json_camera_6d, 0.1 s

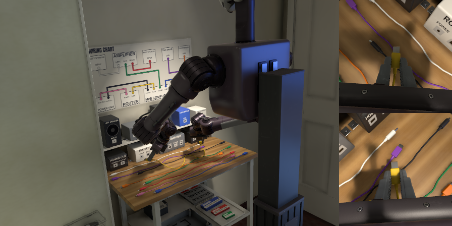R 186 170 1699, 14 63 76, 99 -3 -15, 15. L -102 241 1525, -48 79 39, 27 -29 92, 15. Base. Camera 1565, -7 -96 -27
{"right": {"position": [0.186, 0.170, 1.699], "rotation": [0.070, -0.774, 0.630, 0.988, -0.034, -0.152], "gripper": 0.015}, "left": {"position": [-0.102, 0.241, 1.525], "rotation": [-0.838, -0.541, 0.072, 0.266, -0.289, 0.919], "gripper": 0.015}, "base": [0.000, 0.000, 0.000]}

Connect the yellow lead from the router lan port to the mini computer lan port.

{"right": {"position": [0.161, 0.175, 1.688], "rotation": [-0.052, -0.767, 0.640, 0.997, -0.076, -0.010], "gripper": 0.000}, "left": {"position": [-0.095, 0.239, 1.535], "rotation": [-0.797, -0.575, 0.183, 0.405, -0.285, 0.868], "gripper": 0.000}, "base": [0.000, 0.000, 0.000]}
